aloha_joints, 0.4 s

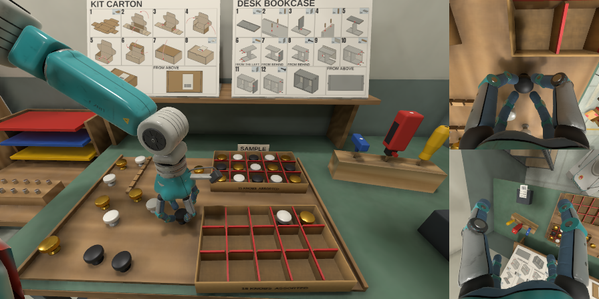R joints 128 21 -92 57 -71 105 147, 496 -43 569, 24 -34 -91, 4 94 -34, 126, tips 0 -73 123, 72 0 123, 0 72 123, -72 0 123. L joints 45 64 -86 112 -123 59 -31, 322 316 45, 0 -1 -100, -13 -99 1, 32, tips 0 24 122, 21 0 122, 0 -22 122, -23 0 122. Torso joints 590. Base. Head 37 32. Camera 148 54 406, 68 51 -53, 60 -80 0
[0.784, 1.121, -1.494, 1.953, -2.144, 1.030, -0.547, 0.26, 0.000, 0.024, 0.122, 0.021, 0.000, 0.122, 0.000, -0.022, 0.122, -0.023, 0.000, 0.122, 2.234, 0.365, -1.609, 1.001, -1.247, 1.831, 2.560, 1.00, 0.000, -0.073, 0.123, 0.072, 0.000, 0.123, 0.000, 0.072, 0.123, -0.072, 0.000, 0.123, 0.590, 0.000, 0.000, 0.000, 0.647, 0.560]

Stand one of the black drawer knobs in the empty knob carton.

[0.774, 1.110, -1.497, 1.936, -2.153, 1.021, -0.550, 0.29, 0.000, 0.024, 0.123, 0.024, 0.000, 0.123, 0.000, -0.023, 0.123, -0.024, 0.000, 0.123, 2.233, 0.365, -1.610, 1.000, -1.247, 1.831, 2.560, 1.00, 0.000, -0.073, 0.123, 0.072, 0.000, 0.123, 0.000, 0.072, 0.123, -0.072, 0.000, 0.123, 0.590, 0.000, 0.000, 0.000, 0.646, 0.560]
